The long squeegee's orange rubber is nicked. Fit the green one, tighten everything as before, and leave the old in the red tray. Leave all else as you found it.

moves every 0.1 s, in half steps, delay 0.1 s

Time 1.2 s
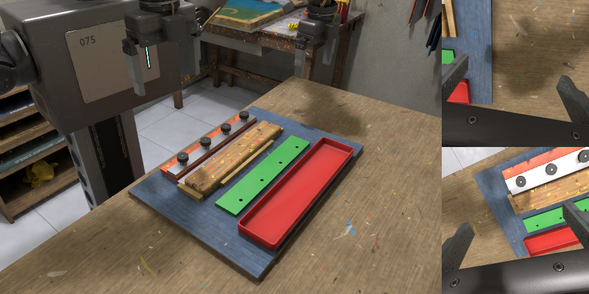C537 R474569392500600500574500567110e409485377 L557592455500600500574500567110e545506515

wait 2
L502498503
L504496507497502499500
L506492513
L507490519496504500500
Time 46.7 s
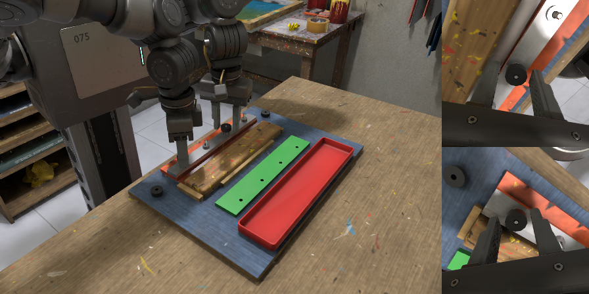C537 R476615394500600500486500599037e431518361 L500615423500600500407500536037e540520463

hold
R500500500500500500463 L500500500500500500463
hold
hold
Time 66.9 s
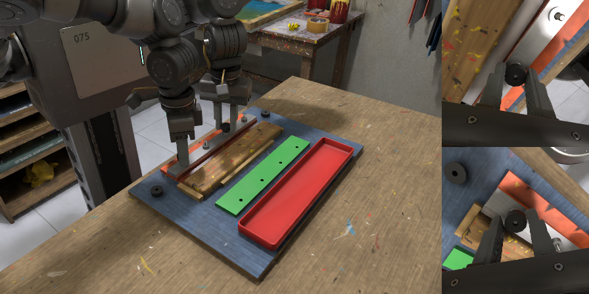C537 R476615394500600500482500598025e431518361 L500615423500600501406500533024e540519462

R499500498501410502500e498484511 L502498499500410500500
R499500498500382500500 L502498499500382500500
R499500498500378500500 L500500500500376500500e501500502
R499500498500376500500 L500498500499376498500
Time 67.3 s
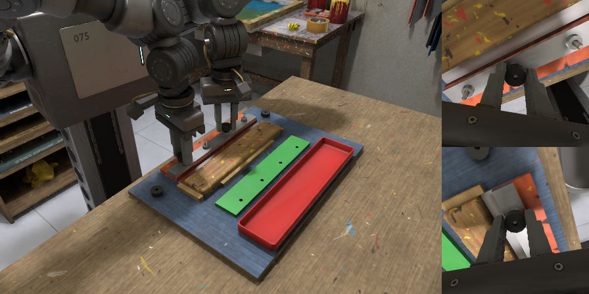C537 R476615394500600500428500569024e431516362 L500615423499600500404500472024e540520463

R499500498500378500500e499480517 L500498500500378500500
R499500498500376500500 L500498500500378500500
R501500497500376500500 L500500500500378500500e500498500
R501500497500376500500 L500498500500378500500
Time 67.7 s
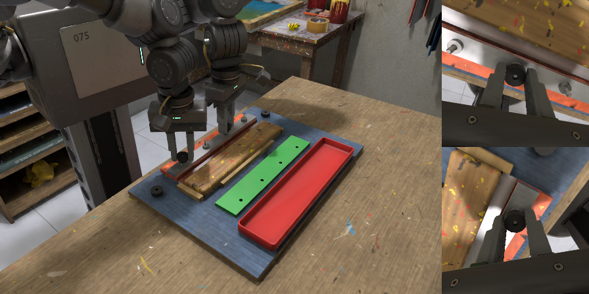C537 R476615394500600500401500489024e430512365 L500615423500600500461500408024e540520463

R501500497500378500500e499482520 L500498500500380500500
R501500497499376498500 L502500499500378500500
R502500499499376498500 L502500499500378500500e500500500
R502500499499376498500 L502500499500376500500
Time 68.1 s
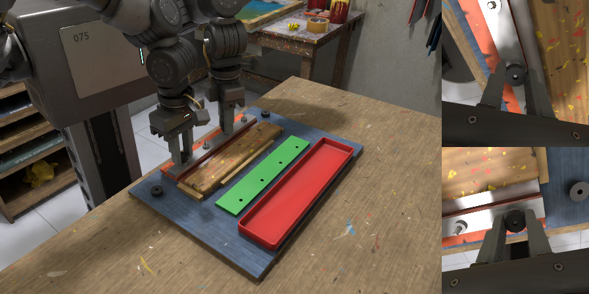C537 R476615394500600500445500416024e430509369 L500615423500600500545500411024e541520463

R502500499500378500500e500482522 L502500499500378500500
R502500499500378500500 L502498499500378500500
R502500499499386498510 L502498499500386500510e498498501
R502500499500422500500 L502500499500420500500
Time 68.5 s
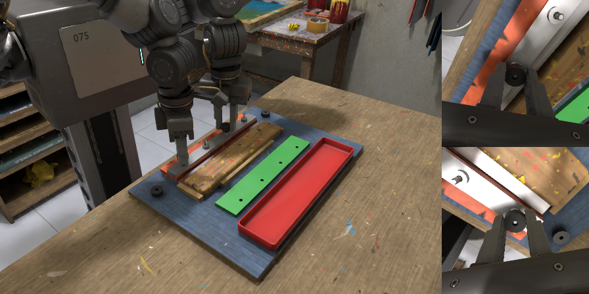C537 R476615394500600500530500405024e430506373 L500615423500600500598500478024e541521462

R502500499500470500500 L502500499500470500500
R502500499500536500500 L502500499500536500500
R500500500500590500500e500508488 L500500500500590500500e498496501
R498498501500616500500 L497498499500616500500
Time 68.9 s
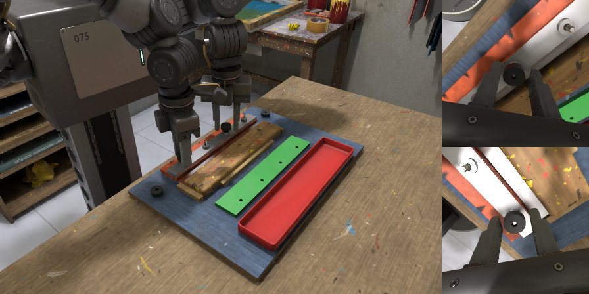C537 R476615394500600500534500406034e430505373 L500615423500600500598500483034e541521463

R498500501500622500500 L497498499500622500500
R500500500500622500500e502514485 L500500500500622500500e500498500
R502500499498622501500 L502502499500622500500
R500500500498622501500 L500500500500622500500
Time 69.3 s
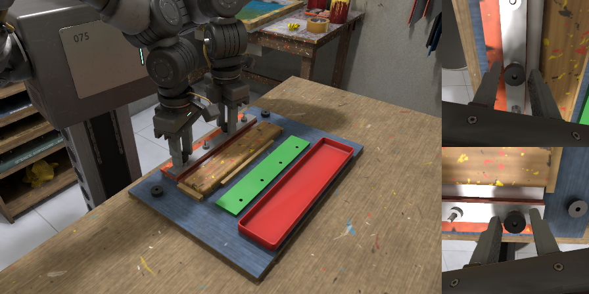C537 R476615394500600500449500414034e430508370 L500615423500600500550500413034e541520463

R498500501500622500500e501516483 L498500501500622500500e498498501
R498500501500622500500 L498498501500622500500
R498500501500622500500 L500498500500622500500
R500500500500622500500e501514487 L500500500500622500500e497496499
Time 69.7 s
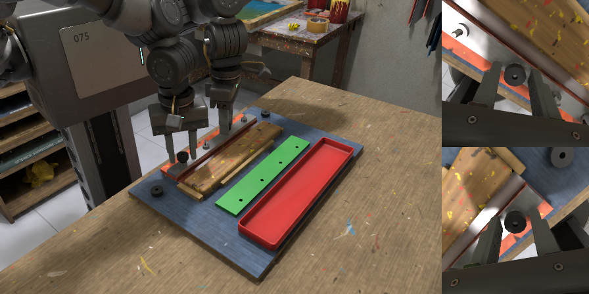C537 R476615394500600500401500484034e430511366 L500615423500600500465500406034e540520463

R500500500500622500500 L500502500500624500500
R500500500500620500500 L500500500500622500500
R500500500500622500500e503516486 L500500500500622500500e498498501
R500500500500622500500 L500500500500620500500
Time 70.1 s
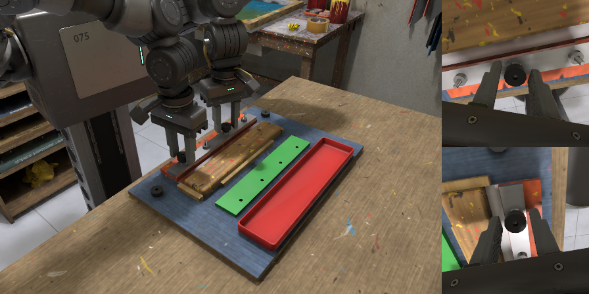C537 R476615394500600500425500566034e430515363 L500615423500600500405500468034e540520463

R500500500500616500465 L501500502500614500466
R498500501501578502500 L500498500500578500500
R500500500501538502500 L500500500500538500500
R500500500500512500500 L500500500500512500500
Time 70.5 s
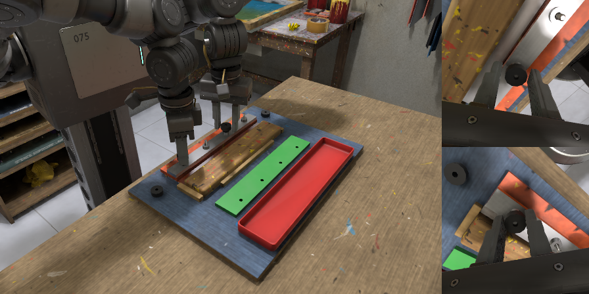C537 R476615394500600500483500598024e431518360 L500615423500600501406500534026e540520463

hold
L503500501500500500500
hold
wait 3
R500500500500452500500e499486510 L502500499500450500500e498494501
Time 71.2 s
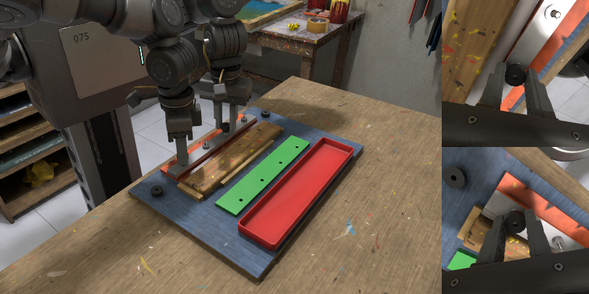C537 R476615394500600500485500599024e431518360 L500615423500600501407500537024e540520463

R500500500500402500500 L502500499500402500500
R500500500500380500500 L500500500499380498500
R500500500500380500500e498482515 L500500500500378500500e501500502
R500500500500378500500 L500500500500376500500
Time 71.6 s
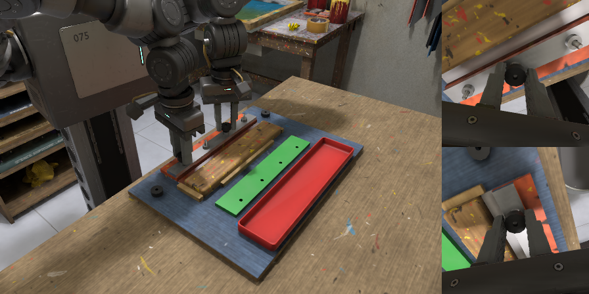C537 R476615394500600500428500569024e431516362 L500615423500600500404500472024e540519462

R500500500500378500500 L500500500500378500500
R500500500500378500500e497482518 L500500500500380500500e501502502
R500500500500378500500 L500500500500378500500
R500500500500380500500 L500500500500378500500
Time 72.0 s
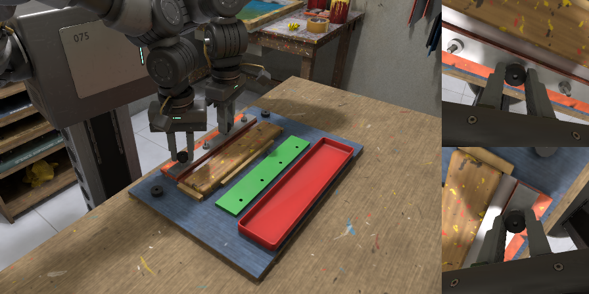C537 R476615394500600500401500488024e430512365 L500615423500600500460500408024e540520463

R500500500500378500500e499484517 L500500500500376500500e499500498
R500500500500378500500 L500500500500378500500
R500500500500378500500 L500500500500378500500
R500500500500378500500e497484518 L499500498500378500500e499500498
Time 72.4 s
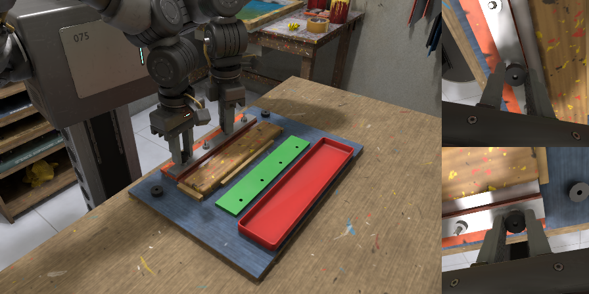C537 R476615394500600500446500416024e430509369 L500615423500600500546500411024e541520463

R500500500500378500500 L501500497500380500500
R500500500500378500500 L501500497500380500500
R500500500500386500510e497484518 L501500497500386500510e499498498
R500500500500422500500 L501500497500420500500
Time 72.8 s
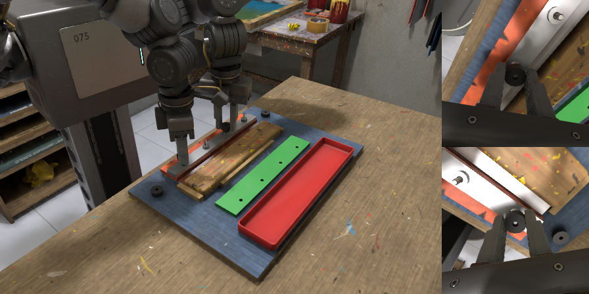C537 R476615394500600500530500405024e430506372 L500615423500600500598500478024e541521463

R500500500500470500500 L502500499500468500500
R502500499500534500500 L502500499500534500500
R501498497500586500500e499508487 L500500500500588500500
R500498500500614500500 L498500501500614500500
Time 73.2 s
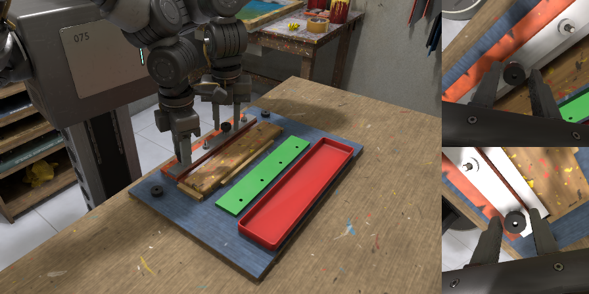C537 R476615394500600500534500406034e430505374 L500615423500600500599500483034e541520463

R498500501500618500500 L498500501500616500500e497496499
R500502500500618500500 L500500500500618500500
R499500498499618498500e500512486 L499500498500618500500
R500500500500618500500 L500500500500618500500
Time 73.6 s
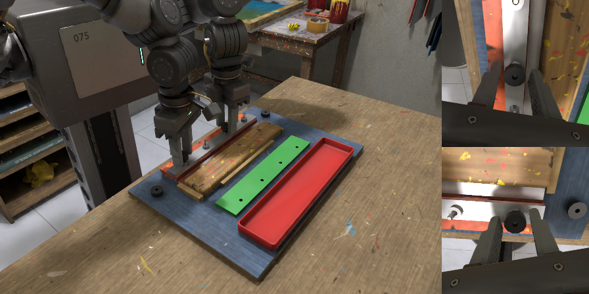C537 R476615394500600500453500412034e430508370 L500615423500600500553500415034e541520463

R500500500500616500500 L500500500500618500500e496496500
R500500500500616500500 L500500500500616500500
R498500501500618500500e502512489 L500500500500618500500
R500498500500618500500 L500498500500618500500
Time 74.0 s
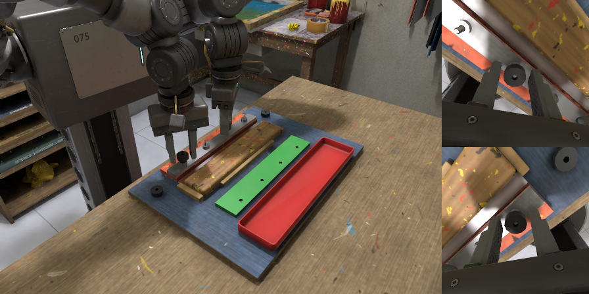C537 R476615394500600500403500477034e430511366 L500615423499600500472500404034e540520463

R500500500500618500500 L500500500499618498500
R500500500500616500500e502516489 L500500500499616498500e497494499
R500500500500610500466 L500500500500610500465
R498500501501576502500 L498498501500576500500
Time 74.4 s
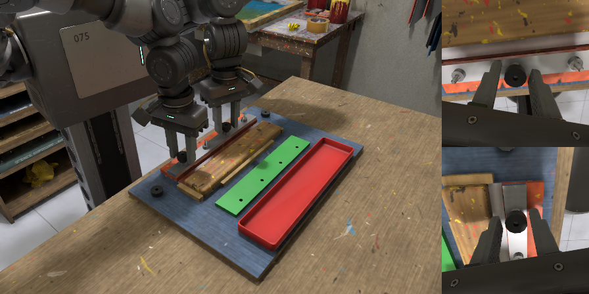C537 R476615394500600500418500557034e430514363 L500615423500600500409500458034e540520463

R498500501501530502500 L500500500500530500500
R500500500500464500500 L500500500500464500500
R500500500500412500500e500484514 L500500500500412500500e501498502
R500500500500388500500 L500500500500388500500
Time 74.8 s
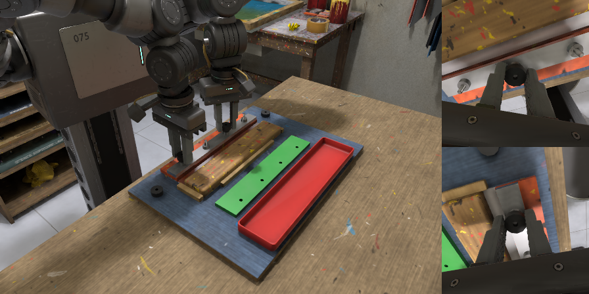C537 R476615394500600500421500561025e430515362 L500615423500600500408500461024e540520463

R500500500500382500500 L500500500500382500500
R500500500500384500500e499484517 L500500500500384500500e501500502
R500500500500382500500 L500500500500382500500
R500500500500382500500 L500500500500382500500
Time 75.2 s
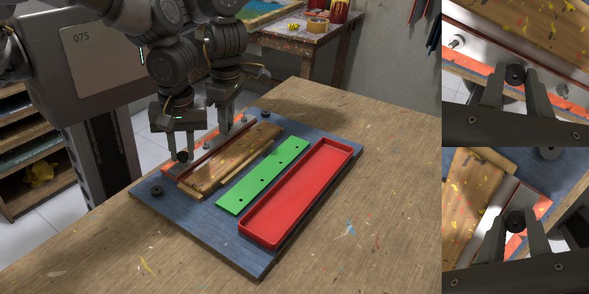C537 R476615394500600500402500481025e430512366 L500615423500600500467500406024e540520463

R500500500500382500500e499484517 L500500500500382500500e501500502
R500500500500382500500 L500500500500384500500
R500500500500382500500 L499500498500382500500
R500500500500384500500e499484520 L499500498500382500500e500500500
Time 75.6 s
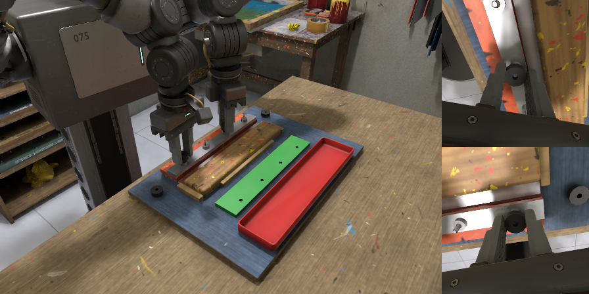C537 R476615394500600500449500414025e430509369 L500615423500600500549500413024e540520463

R500500500500384500500 L500500500500382500500
R500500500500382500500 L500500500499384498500
R500500500500388500500e499486517 L502500499500390500500e500500500
R500500500500426500500 L502500499500424500500
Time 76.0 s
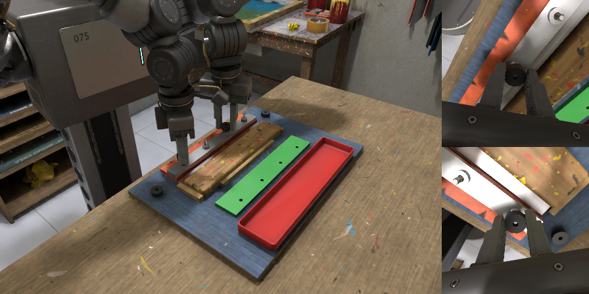C537 R476615394500600500531500405025e430506373 L500615423500600500598500479024e541521463

R500500500500464500500 L502500499500462500500
R502496499 L501498497
R499494498 L501494497
R499496498500500500500
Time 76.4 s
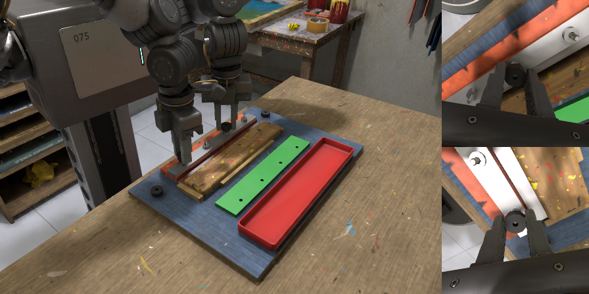C537 R476614394500600500554500416024e430504375 L500614423500600501600500505024e541520463

hold
hold
R500494500 L500494500
R500488500 L500488500
R500480500 L500480500
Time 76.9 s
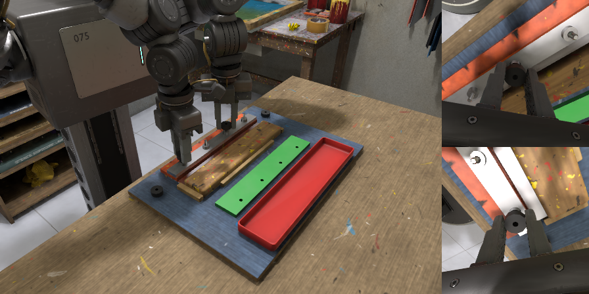C537 R476613394500600500554500416024e429504375 L500614423500600500600500505024e540520463

R499476498500498500500 L503476501
R499482487500492500500 L513482506500510500500
R497492469500486500500 L527490516500522500500
R497498440500480500500e480508465 L553498530500534500500
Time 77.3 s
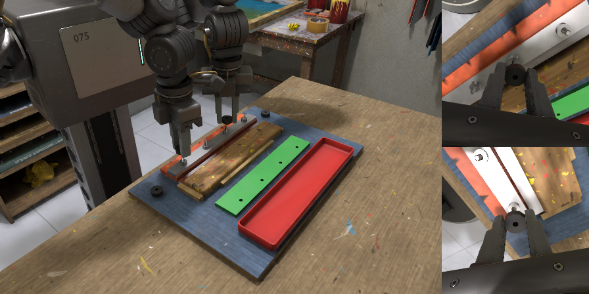C537 R476609393500600500556500417024e427501375 L501609424500600500600500502024e540517466

R495504415500474500500e474520445 L576500541500540500500
R493516404500472500500e475538428 L591500549500544500500
R493530412500472500500e482552424 L598500553500546500500
R494546435500478500500e497552443 L598506553499546498500
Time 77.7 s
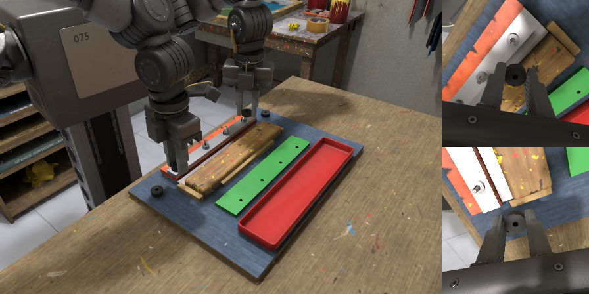C537 R475610377500600500569500428025e422506364 L515609431499600500597500475024e548520481

R496554464498486501500e509550459 L593514552501546497500
R498550485e512548466 L576528544501542497500
R500538496e509538477 L554542532502536499500
R499524498e506520491 L530552517502524499500
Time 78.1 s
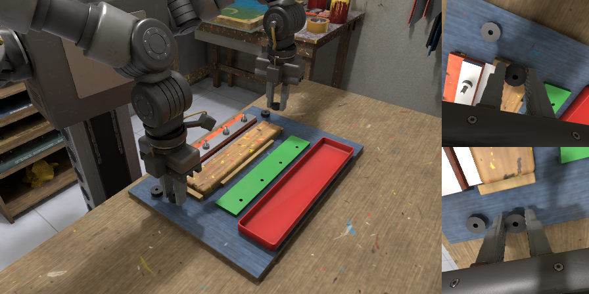C537 R474620368500600500577500436024e422516354 L534612442499600499584500446024e554525498

R500510500500498500500 L513552506
L503540501499502498500
R501500502500500500512 L500524500497500499513
L498510501
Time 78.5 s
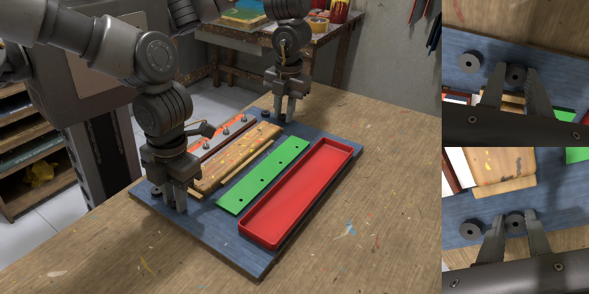C537 R474624368500600500578500437024e423519353 L538622444500600500578500437024e557532498

L500502500500500500500
L500500500
hold
hold
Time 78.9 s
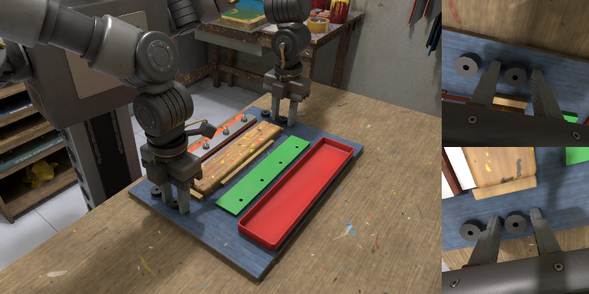C537 R474624368500600500577500437036e424519353 L538624444500600500577500437037e558533498

R498492501 L498496501
R498480501 L500492500
R500458500 L500478500e493482504
R500440500 L500466500e490474506
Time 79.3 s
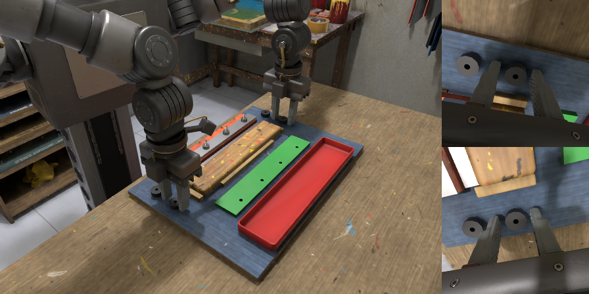C537 R474621368500600500577500437036e423518353 L538623444500600500578500437037e557533498

R500440504 L498458501
R502452511 L498456501
R512472526 L500458500
R519488545 L501462497
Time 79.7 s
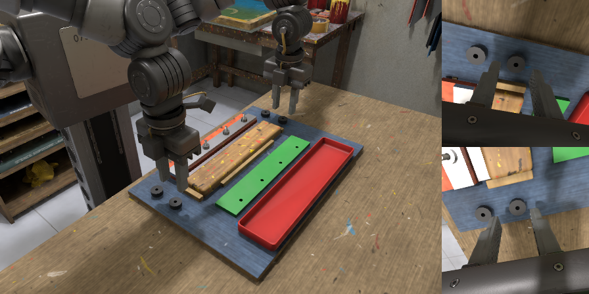C537 R475610370500600500577500437036e419511356 L538614444500600500577500437037e555528500

R530498569 L500474500
R536500586 L500486500
R540500600
R542500603
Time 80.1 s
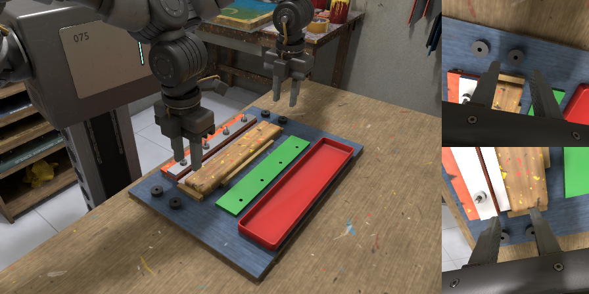C537 R481609385500600500577500437036e427511363 L538609444500600500577500437037e554525502

R544500605e555502567
R541500602e549502569
R535500589
R529500574
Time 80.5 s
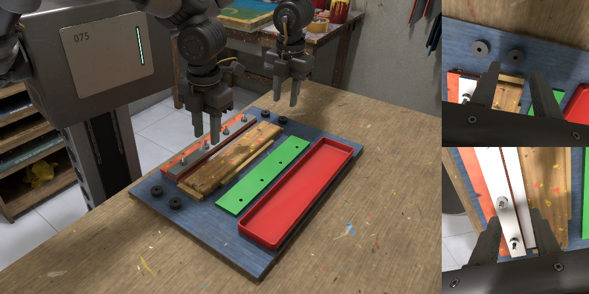C537 R490609406500600500577500437036e438511377 L538609444500600500577500437037e554524502

R521500551
R512500530
R506500513
R502500506
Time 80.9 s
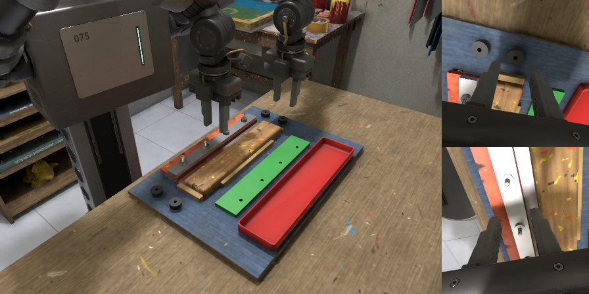C537 R494609416500600500577500437036e444513385 L538609444500600500577500437037e554524502

R500500500
hold
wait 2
R500504500
R500510500
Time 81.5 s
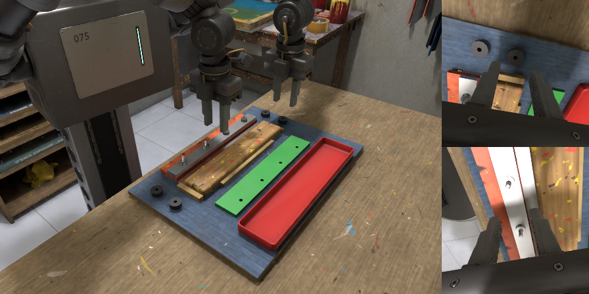C537 R494609416500600500577500437036e444513386 L538609444500600500577500437037e554524502

R499522498
R499534498
R500542500
R500542500
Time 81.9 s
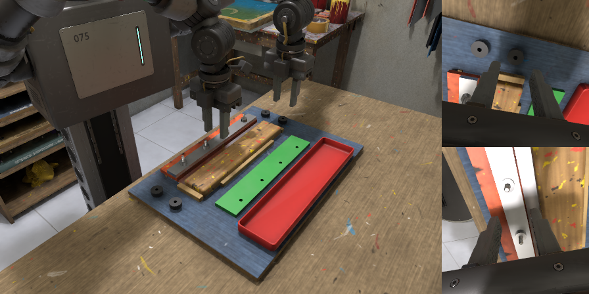C537 R494615416500600500577500437036e446515385 L538609444500600500577500437037e554524502

R500528500
R498514501
R498504501
hold
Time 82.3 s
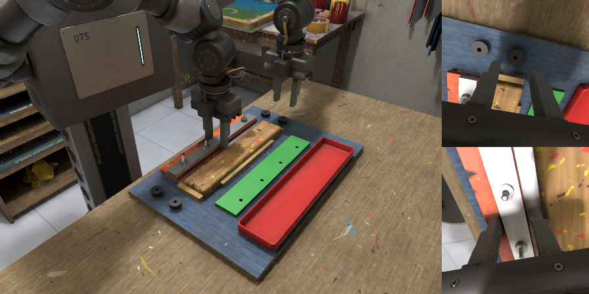C537 R494620416500600500577500437036e448519384 L538609444500600500577500437037e554524502

hold
R500500500500500500463
hold
R500500500
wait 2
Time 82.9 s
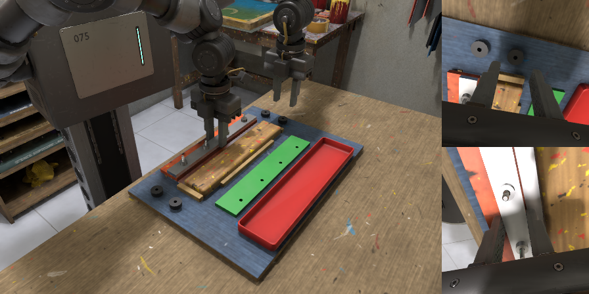C537 R494620416500600500577500437027e448520384 L538609444500600500577500437037e554524502

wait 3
R500498500
R500494500
R500482500
R500472500
R500466500
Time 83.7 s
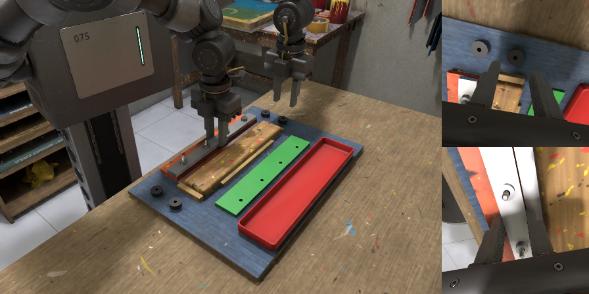C537 R494619416500600500577500437027e448519384 L538609444500600500577500437037e554525502

R500464500
R499464498
R499468498
R494476494
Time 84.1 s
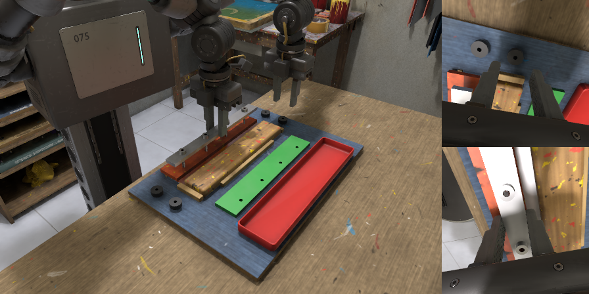C537 R494612416500600500577500437027e445514385 L538609444500600500577500437037e554524502

R487486487 L500498500500500500523
R476494470
R464498454 L496500498
R447498436e453484442 L488500493
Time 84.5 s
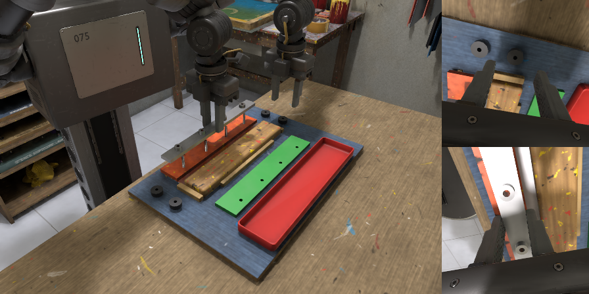C537 R492608413500600500577500437027e442512382 L538609444500600500577500437056e554524502

R436498422e441482433 L478500488
R429498415e433484429 L460498478
R427498412500500500500e429488429 L443498467
R427498412e424490433 L425500458
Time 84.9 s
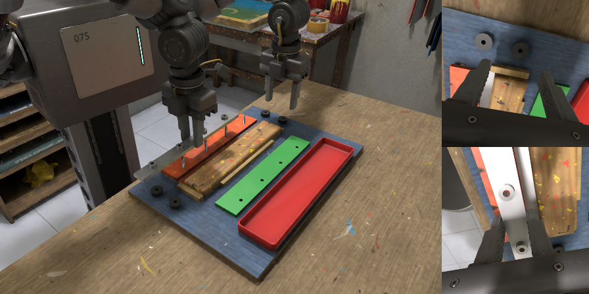C537 R479608398500600500577500437027e430509369 L534609442500600500578500437060e553523498

R427498412e421494439 L417500451
R427498412e417496441 L410500448
R427498412e416500447 L409500447
R428498413e415502452 L410502448
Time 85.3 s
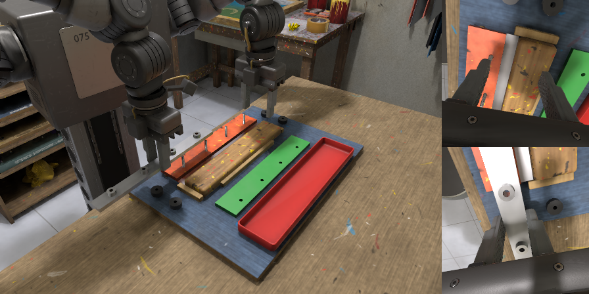C537 R464608379500600500577500437027e413508355 L517609432500600500578500437060e548519482

R429498415e414504458 L414502451
R436498422e421506465 L423500457
R442498432e430516464 L434500464
R459498450e446524468 L455500474
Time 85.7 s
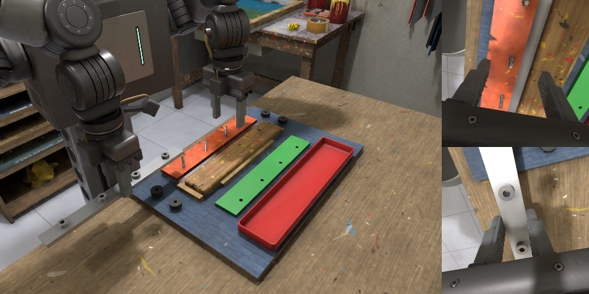C537 R449608361501600500578500437027e395509346 L499609421500600500578500437060e539517464

R473498465 L470500483
R486500483 L486500493
hold
R500498500
